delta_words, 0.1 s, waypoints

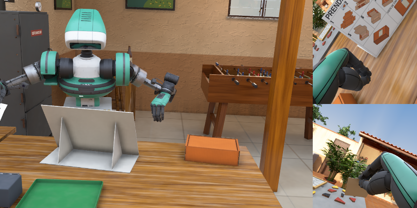R -597 355 1257, 30 49 -82, -2 -86 -52, 0, tips 15 39 124, 21 48 125, 4 53 125, -13 54 121, -28 49 109. L 20 519 1640, 0 100 0, 57 0 82, 0, tips 14 -39 124, 22 -48 125, 5 -49 125, -12 -51 122, -27 -53 109. Base. Camera 1461, 1 26 97, 100 -4 0

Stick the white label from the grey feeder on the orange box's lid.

R right 42 up 49 away 23 tipnear 1t502508498i499495498m500498499r500500500l500500500 L right 1 down 1 near 1 tipaway 0 open 1t500496499i500499500m500500500r500499500l500500500 B500500500
